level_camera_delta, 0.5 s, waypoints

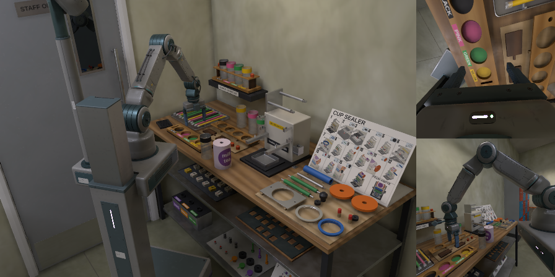R -131 905 1986, 1 100 -1, 89 0 45, 96. Base. Camera 1785, -3 46 89, 100 7 0

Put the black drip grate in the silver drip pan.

R368548638501506500500 B500500500
